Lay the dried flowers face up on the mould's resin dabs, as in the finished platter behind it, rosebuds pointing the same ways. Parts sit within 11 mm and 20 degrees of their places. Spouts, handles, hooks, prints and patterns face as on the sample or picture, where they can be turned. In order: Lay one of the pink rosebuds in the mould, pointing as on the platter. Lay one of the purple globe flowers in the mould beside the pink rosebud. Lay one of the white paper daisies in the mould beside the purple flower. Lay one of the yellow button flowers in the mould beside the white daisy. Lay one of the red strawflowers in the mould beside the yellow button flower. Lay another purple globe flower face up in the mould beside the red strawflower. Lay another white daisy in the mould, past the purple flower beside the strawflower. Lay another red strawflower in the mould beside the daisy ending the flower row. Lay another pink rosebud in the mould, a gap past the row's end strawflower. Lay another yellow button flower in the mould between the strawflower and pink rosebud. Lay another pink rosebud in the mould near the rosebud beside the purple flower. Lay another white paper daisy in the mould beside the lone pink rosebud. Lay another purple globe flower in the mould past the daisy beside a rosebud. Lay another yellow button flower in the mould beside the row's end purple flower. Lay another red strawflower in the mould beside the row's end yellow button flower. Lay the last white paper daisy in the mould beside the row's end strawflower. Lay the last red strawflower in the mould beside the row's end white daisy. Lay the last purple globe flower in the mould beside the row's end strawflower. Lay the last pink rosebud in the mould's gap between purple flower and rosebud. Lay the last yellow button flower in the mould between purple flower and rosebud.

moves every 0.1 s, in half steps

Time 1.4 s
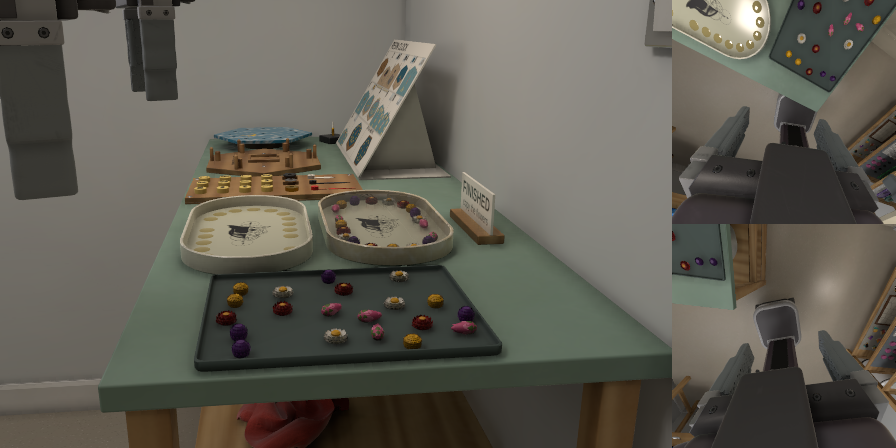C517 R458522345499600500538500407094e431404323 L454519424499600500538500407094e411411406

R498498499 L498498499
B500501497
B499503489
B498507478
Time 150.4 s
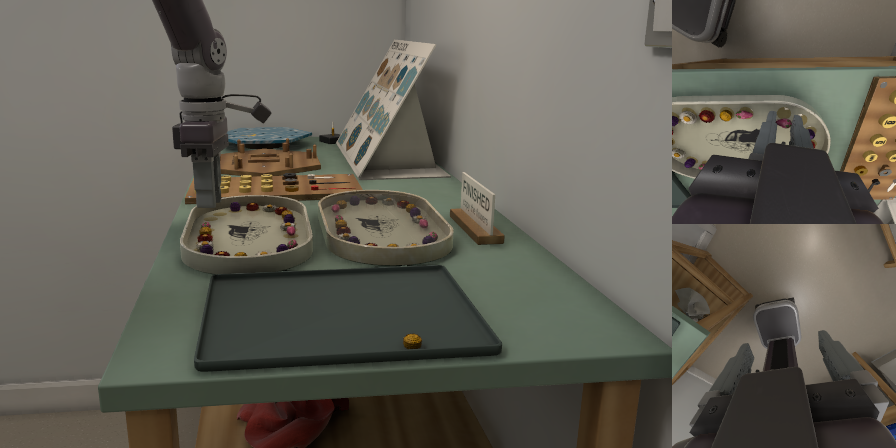C517 R425521314499600500453500412094e391404320 L452570508500600500512500599023e432456471

L498500499500510500500
L498502499500520500500
L498512499500516500500
L498522499500508500500
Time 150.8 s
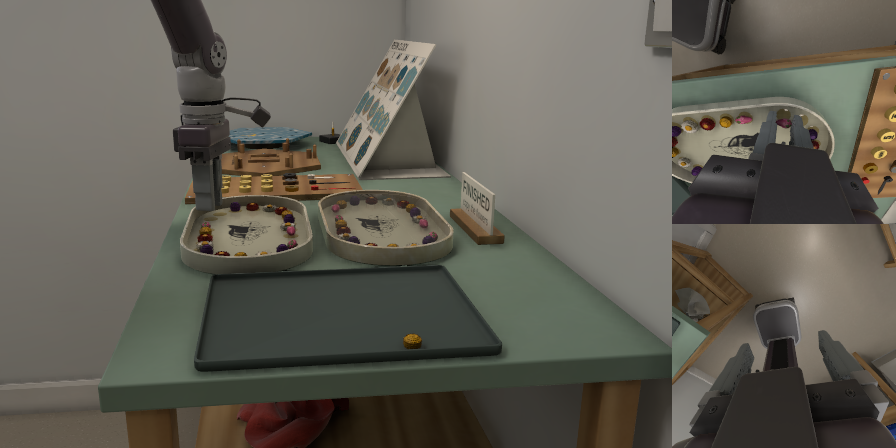C517 R425521314499600500453500412094e391404320 L452572508500600500521500598023e432457471

L499524497
L499518497
hold
L498502499501500498506
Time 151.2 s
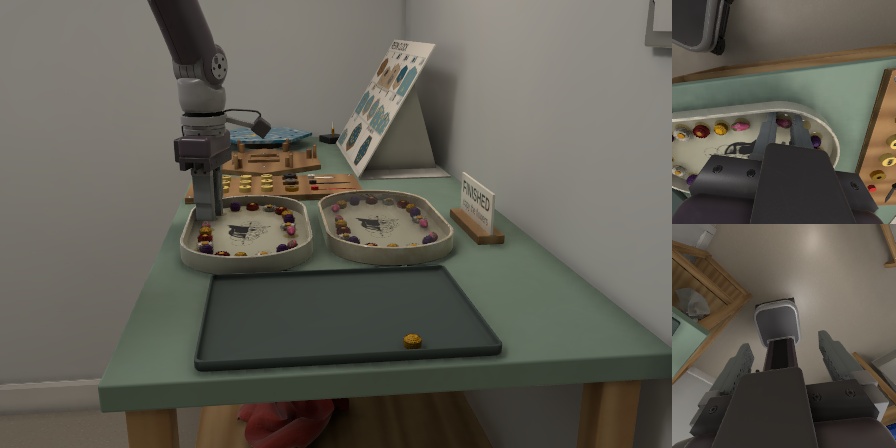C517 R425521314499600500453500412094e391404320 L452575508500600500522500598026e433461472

hold
hold
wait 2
L499498497
L499498496
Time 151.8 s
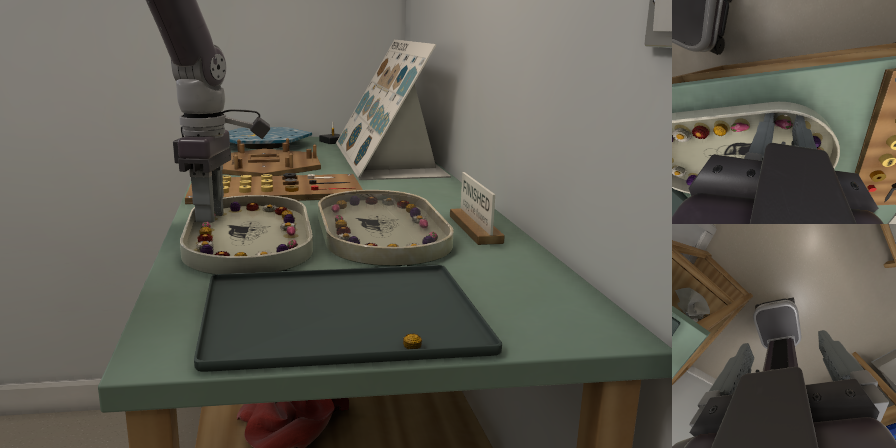C517 R425521314499600500453500412094e391404320 L452575508500600500522500598029e433461472

hold
L501498498
hold
hold
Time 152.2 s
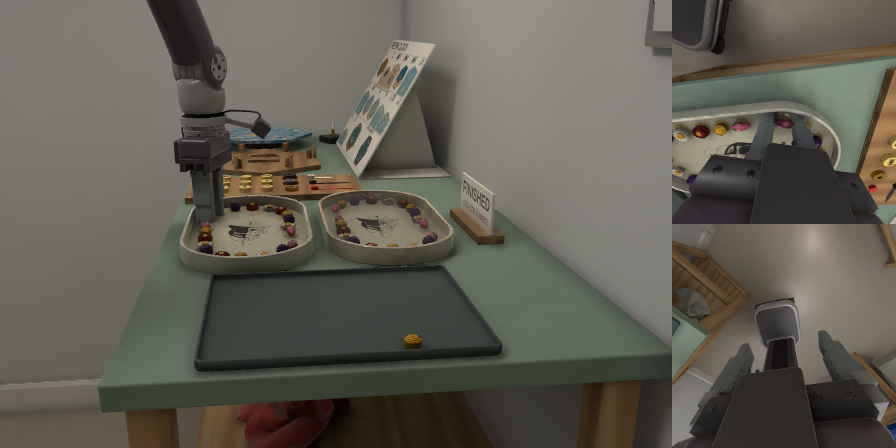C517 R425521314499600500453500412094e391404320 L452575508500600500522500598029e433461472

L498478499
L499460496
L506456487500506500500
L513466473499512502500
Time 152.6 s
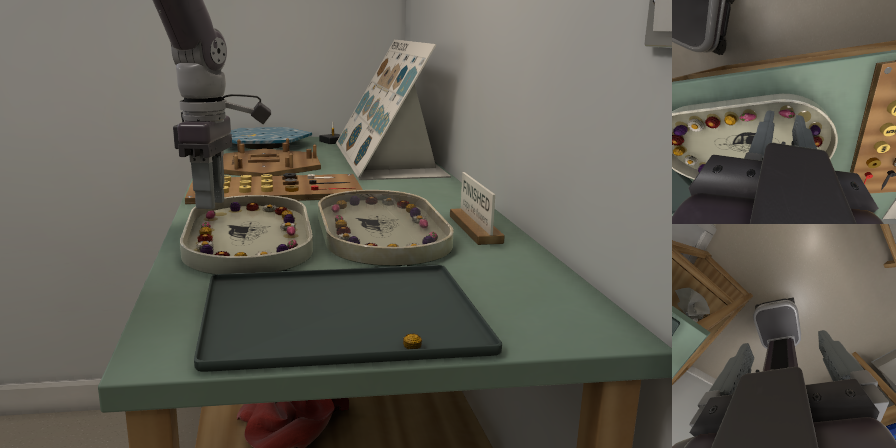C517 R425521314499600500453500412094e391404320 L453569506500600500524500597029e433456470

L526476454499520502500
L538486435500526500500
L548494419500528500500
L553498410500528500500
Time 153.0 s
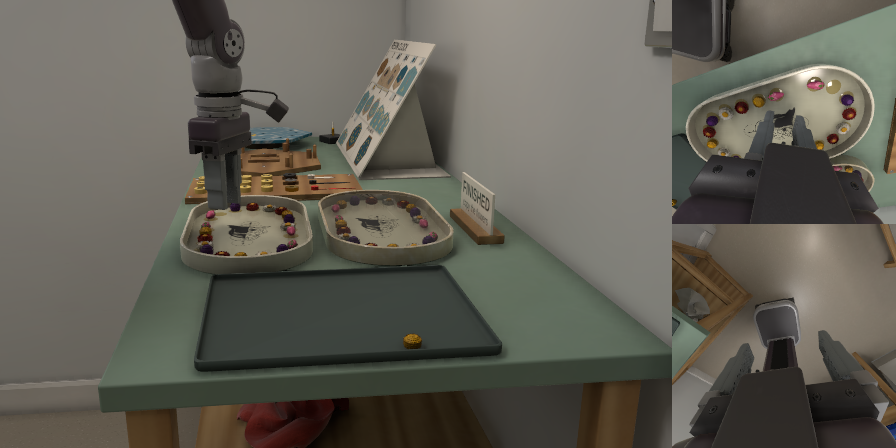C517 R425521314499600500453500412094e391404320 L462566492499600501542500591029e438450463

L554498406498528499500
L555500402498528499500
L554500404498528499500
L556498407498528499500
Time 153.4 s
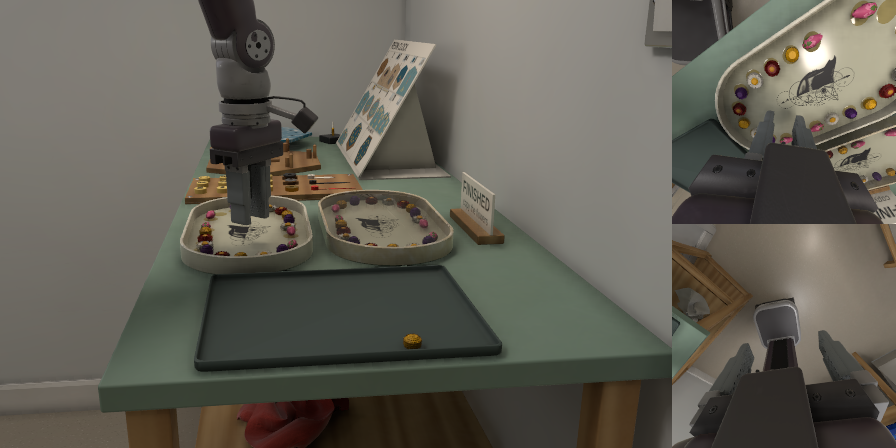C517 R425521314499600500453500412094e391404320 L473566472499600501559500581029e447448452

L556498407499528497500
L554498404499528497500
L554498404498528499500
L556498405498528499500
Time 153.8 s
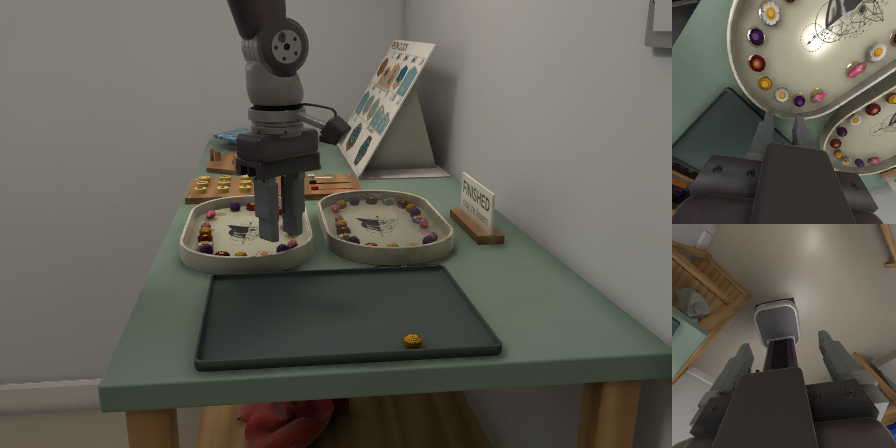C517 R425521314499600500453500412094e391404320 L485566453499600501575500567029e455447440

L556498405498528499500
L554498406498528499500
L554498404498528499500
L556498405499528497500
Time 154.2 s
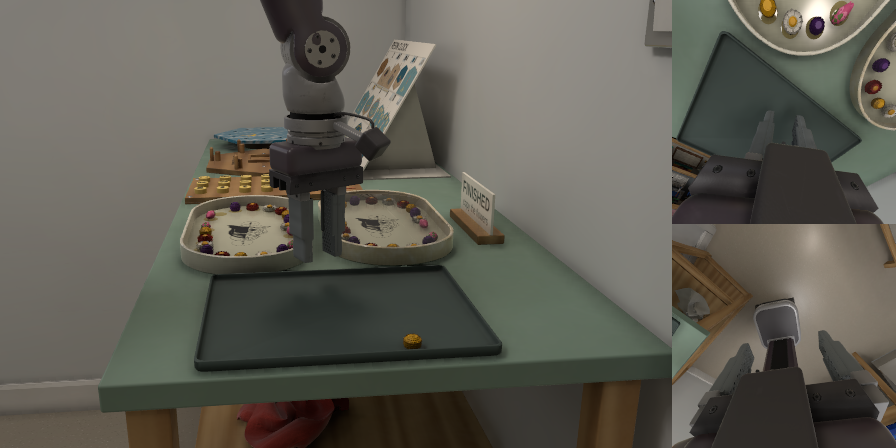C517 R425521314499600500453500412094e391404320 L497566433499600501586500550029e461448427

L554498404499528497500
L554498404498528499500
L554498404498528499500
L554498406498530499500
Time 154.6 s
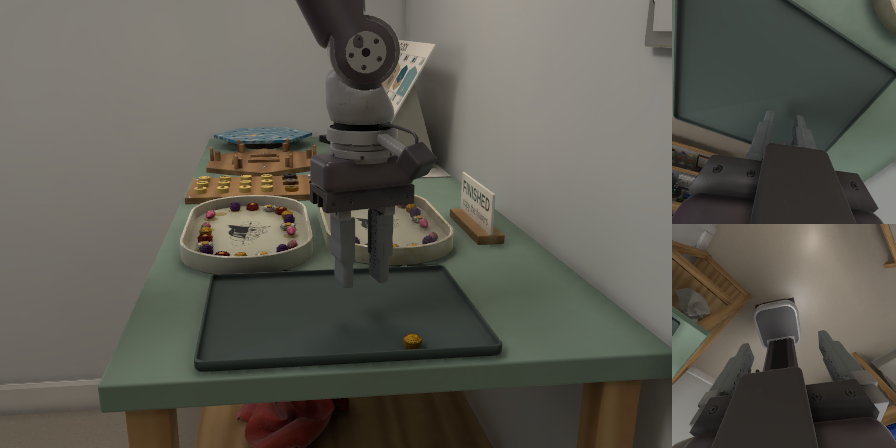C517 R425521314499600500453500412094e391404320 L508566414499600501595500532029e467452414

L549500413498528499500
L544504422498528499500
L534514442499526497500
L523522461499522497500
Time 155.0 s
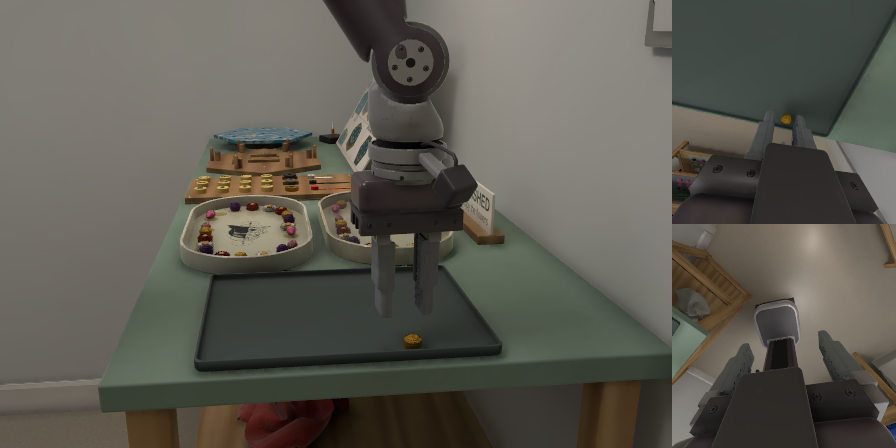C517 R425521314499600500453500412094e391404320 L517569399499600501599500513029e470458404

L513518479499514497500
L505508491
L499502497
L498498499500500500500
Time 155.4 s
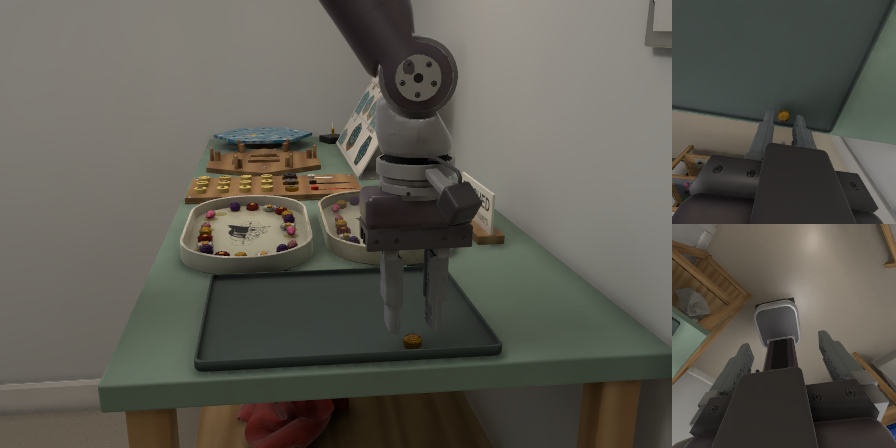C517 R425521314499600500453500412094e391404320 L518571398500600500600500508029e471462403

L498498499
hold
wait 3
L496496501
hold
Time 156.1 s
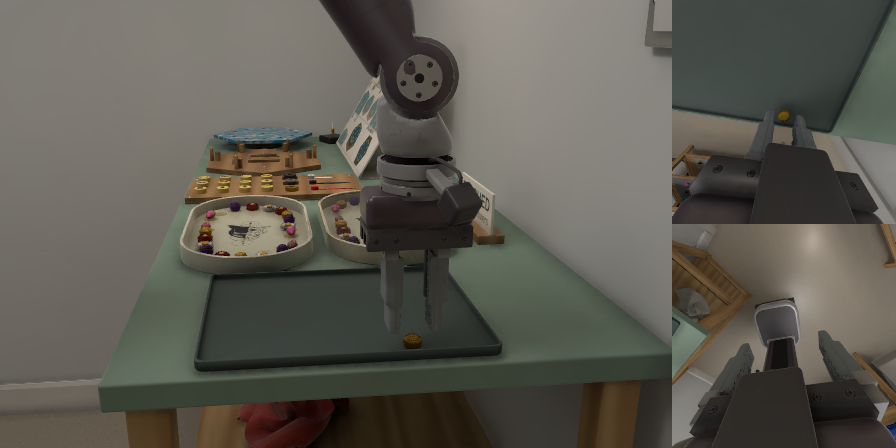C517 R425521314499600500453500412094e391404320 L518571398500600500600500508029e471462403

L497498501
hold
hold
L498510499
L498524499
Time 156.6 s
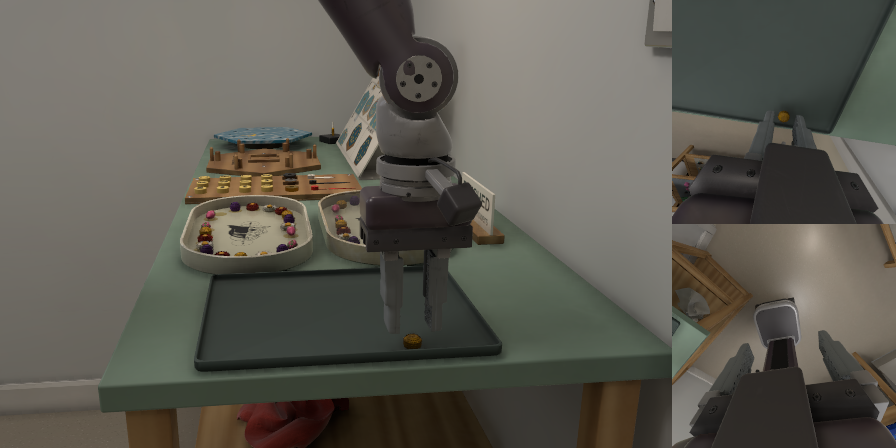C517 R425521314499600500453500412094e391404320 L518572398500600500600500508029e471463403

L498524499
L498516499
hold
hold
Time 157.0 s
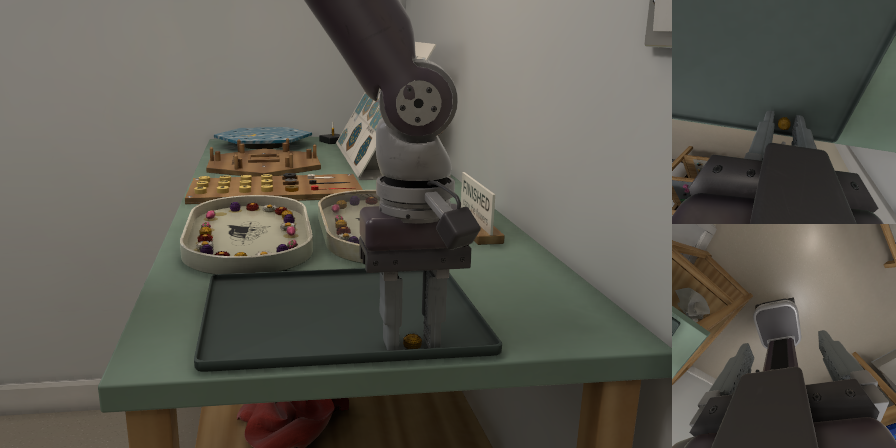C517 R425521314499600500453500412094e391404320 L518576398500600500600500508029e472466403

hold
L498498499500500500485
hold
hold
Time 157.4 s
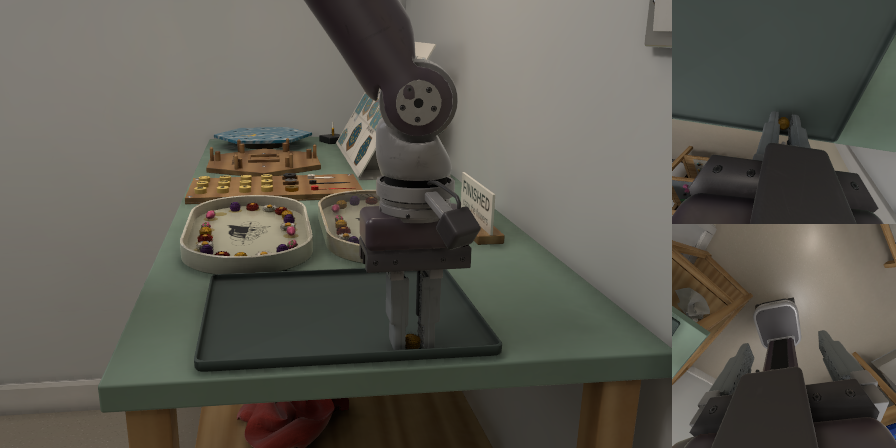C517 R425521314499600500453500412094e391404320 L518576398500600500600500508016e472466403

hold
hold
hold
L498480499
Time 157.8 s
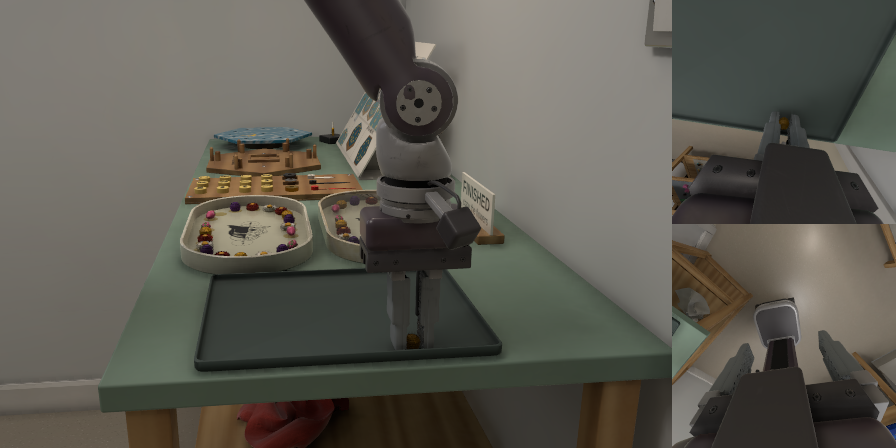C517 R425521314499600500453500412094e391404320 L518576398500600500600500508015e472466403

L497464503
L490458511500504500500
L481462525500506500500
L472470548500510500500e484466529
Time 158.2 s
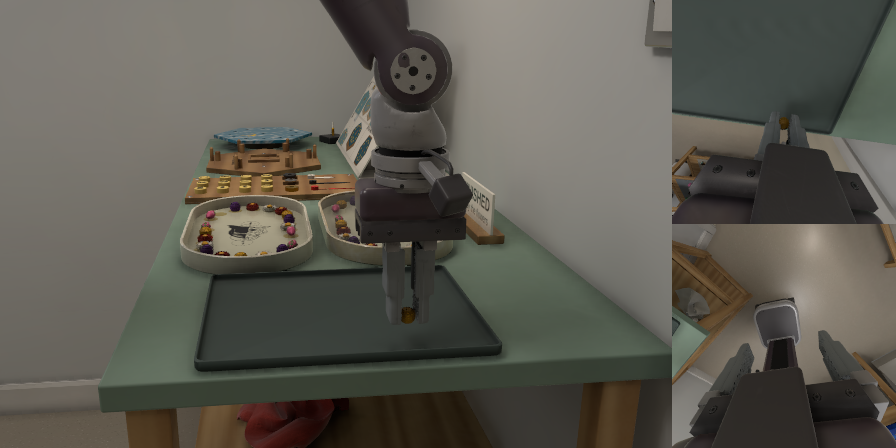C517 R425521314499600500453500412094e391404320 L517570399500600500600500506015e470459404

L463482568500514500500e480472542
L453492586500516500500
L448498595502516501500
L444500600502514501500
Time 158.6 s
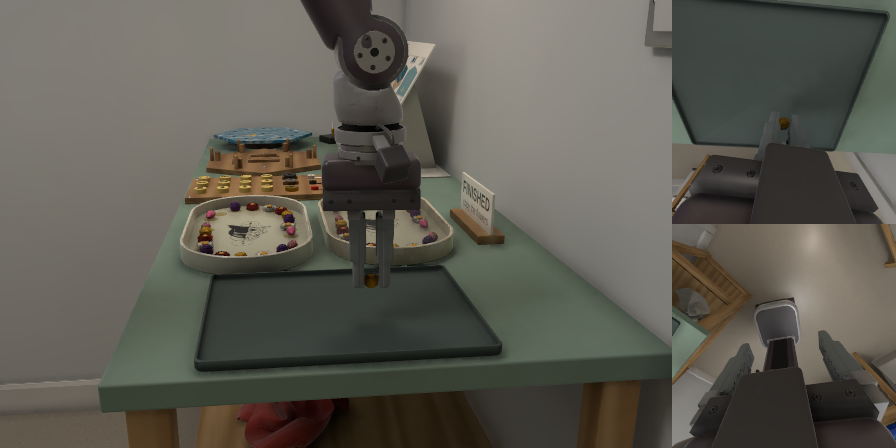C517 R425521314499600500453500412094e391404320 L508567417500600500600500495015e466453414

L444498600502514501500
L444498600502516501500
L444498600502516501500
L444498600502514501500
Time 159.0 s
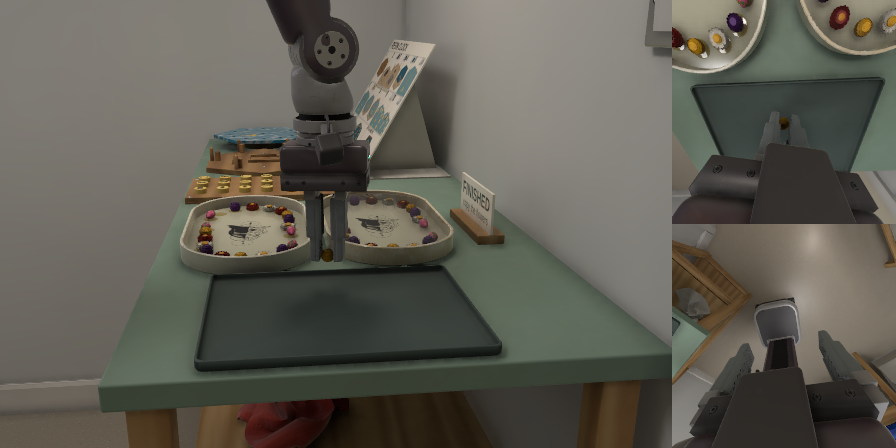C517 R425521314499600500453500412094e391404320 L497567438500600499599499484015e461450428

L444498600502514501500
L444498600502516501500
L442498599502516501500
L444498600502516501500
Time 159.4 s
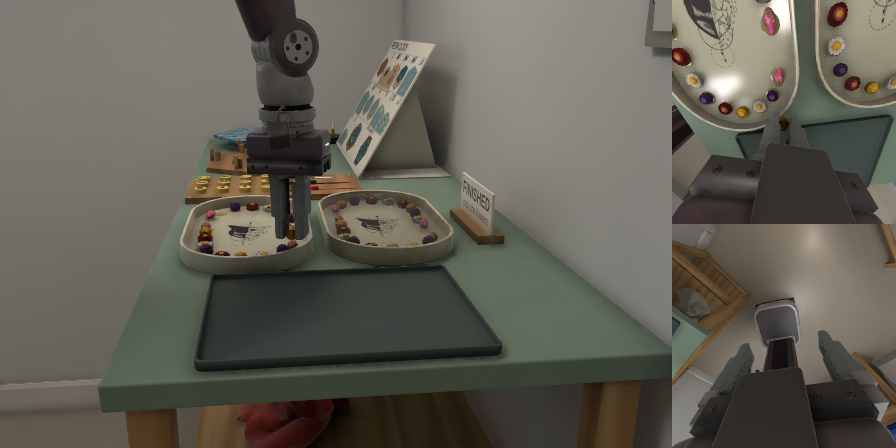C517 R425521314499600500453500412094e391404320 L485567458501600499596499473015e455449442

L444498600502514501500
L444498600504514501500
L444498600503516503500
L444498600501516503500
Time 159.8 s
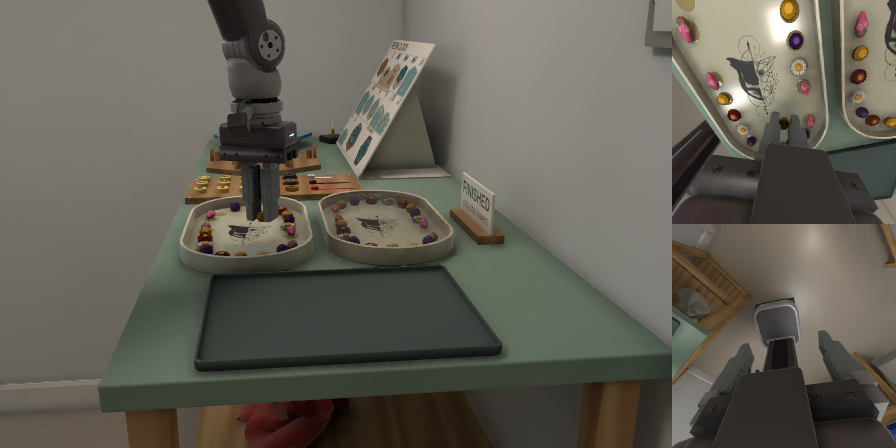C517 R425521314499600500453500412094e391404320 L474567479500600500593500463015e447450454

L444498602502516501500
L444498600502514501500
L445498598502514501500
L449500591502516501500
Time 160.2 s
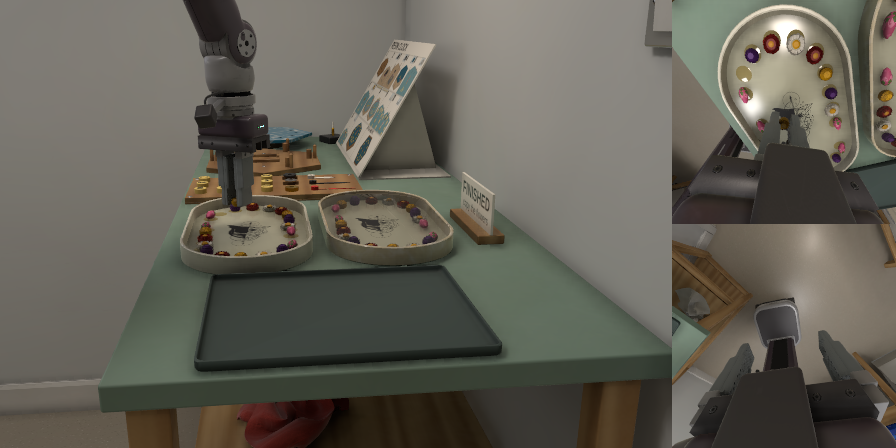C517 R425521314499600500453500412094e391404320 L463567500500600499588499453015e439453466

L454502582502516501500
L464508564502514501500
L476512543502512501500
L486510523
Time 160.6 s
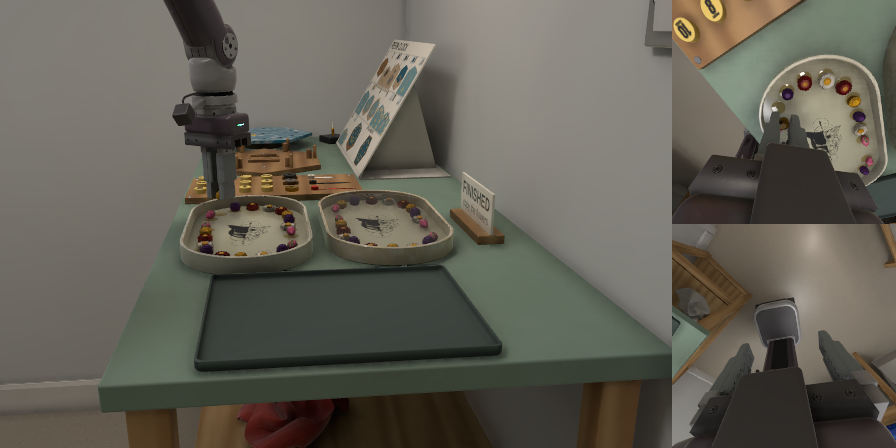C517 R425521314499600500453500412094e391404320 L456568513500600499583499444015e433459473

L495504509502502501500
hold
hold
hold
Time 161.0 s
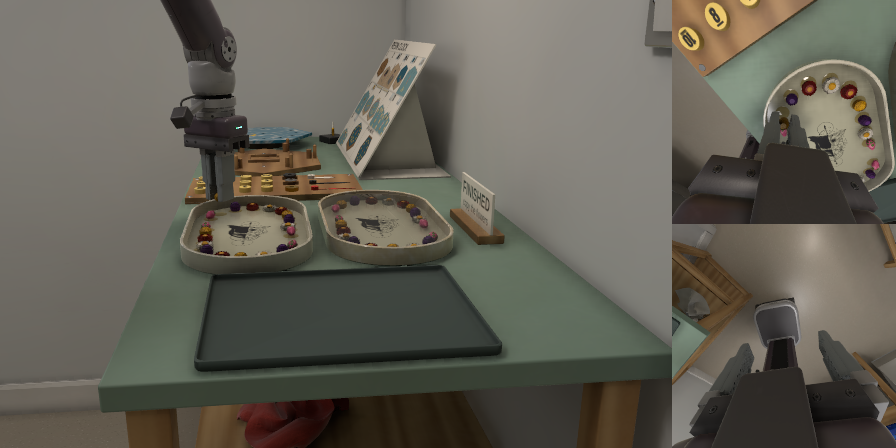C517 R425521314499600500453500412094e391404320 L455569515500600500582500443015e433460473

L498500499
L498502499
L498512499
L498522499
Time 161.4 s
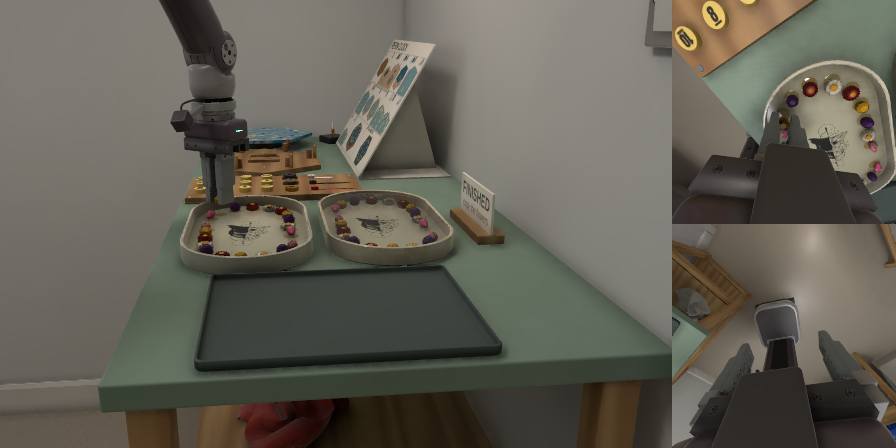C517 R425521314499600500453500412094e391404320 L455571515500600500582500443015e433461474

L499524497
L499520497
L499512497
L498504499500500500506
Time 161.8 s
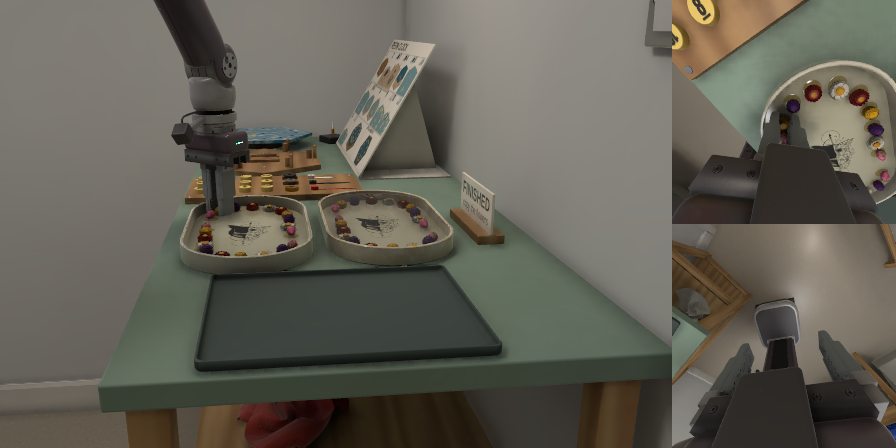C517 R425521314499600500453500412094e391404320 L455575515500600500582500443015e434465474

hold
hold
hold
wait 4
L501498498
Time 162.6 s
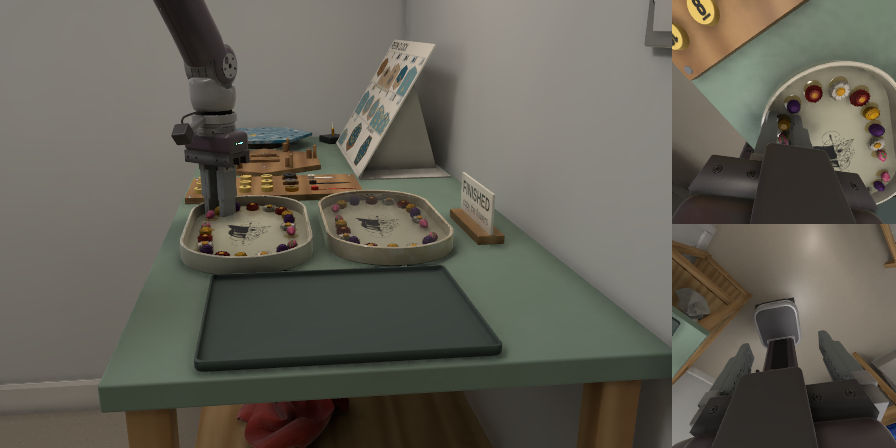C517 R425521314499600500453500412094e391404320 L455575515500600500582500443021e434465474

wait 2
L499498497
hold
L499494497
L499476497
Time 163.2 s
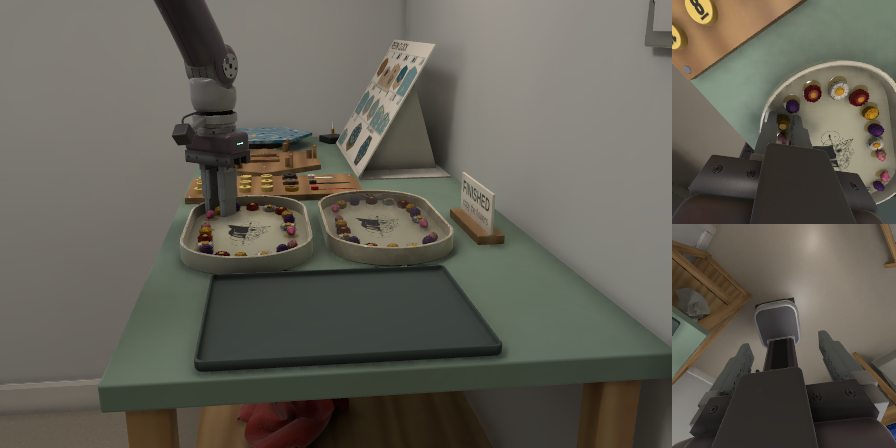C517 R425521314499600500453500412094e391404320 L456575515500600500582500443021e434465474

L499456497
L500436494
L504424487500500500540
L510412476500500500540
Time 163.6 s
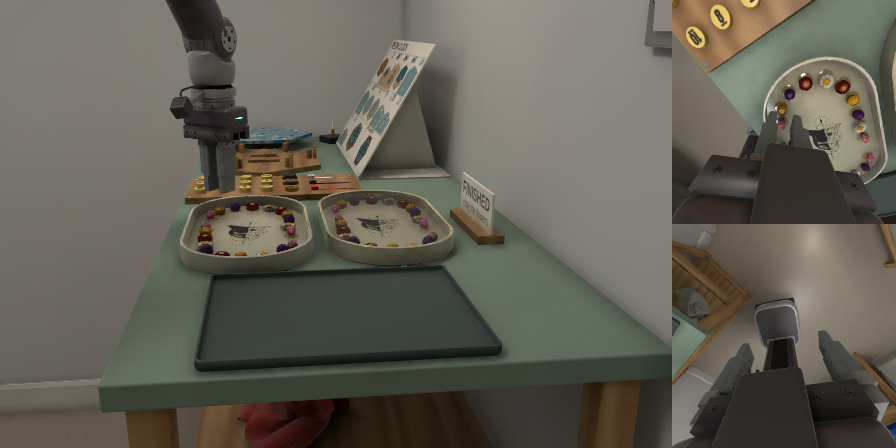C517 R425521314499600500453500412094e391404320 L456563513500600500582500443022e433455472

L515406467500500500540
L519408462500500500516
L519412460
L517424461
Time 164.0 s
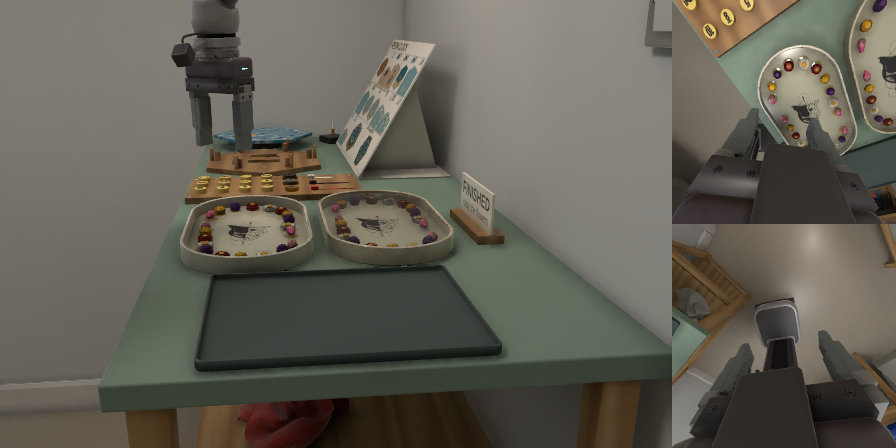C517 R425521314499600500453500412094e391404320 L460545506500600501582500443070e433438463

L512438468497500501500
L510454476
L505470485
L502484492
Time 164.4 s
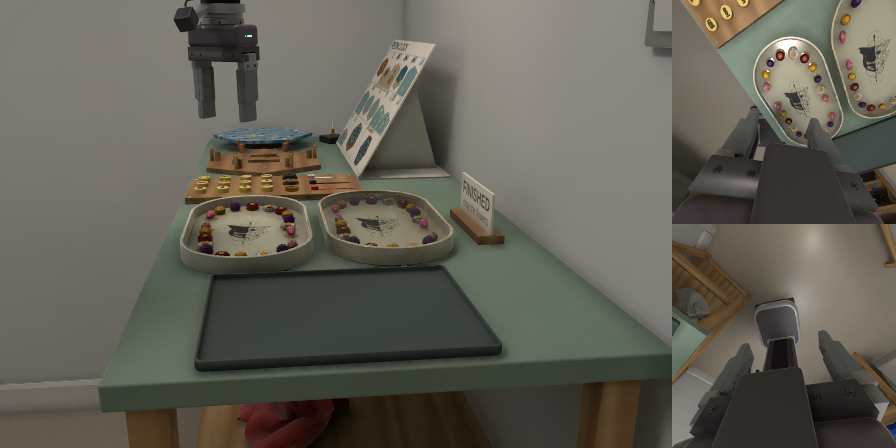C517 R425521314499600500453500412094e391404320 L462535502500600501583500443070e433431458

hold
hold
hold
hold
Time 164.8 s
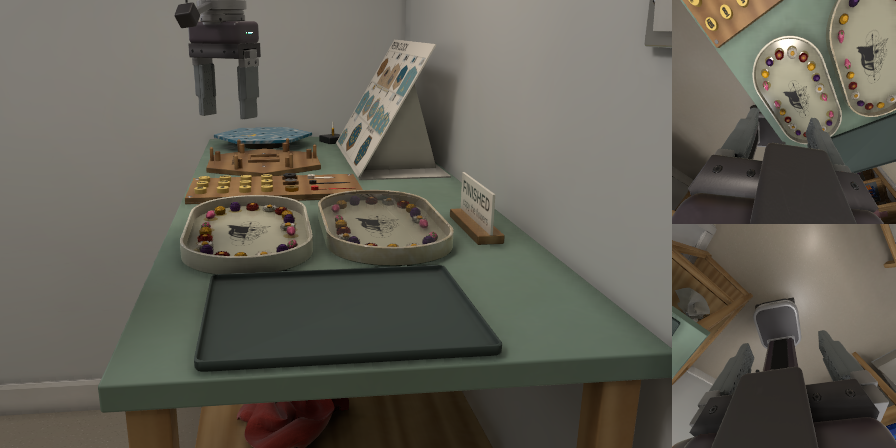C517 R425521314499600500453500412094e391404320 L462534501500600500582500443070e433431458

L499498497
hold
hold
hold
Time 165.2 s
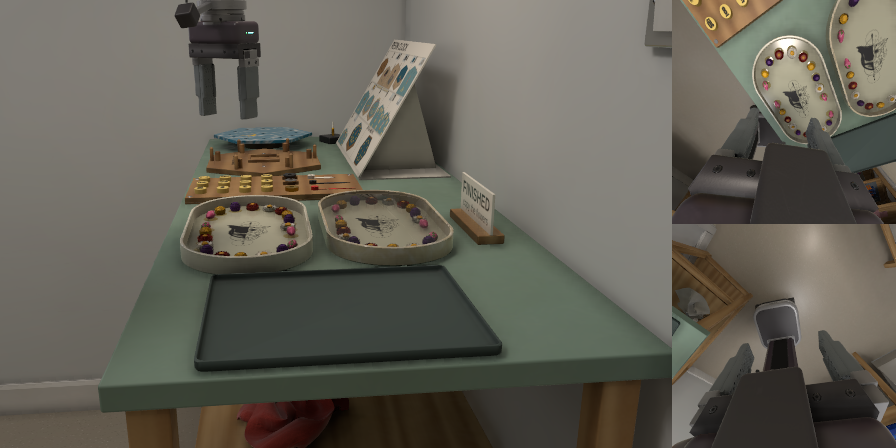C517 R425521314499600500453500412094e391404320 L462534501500600500582500443070e433431458

done
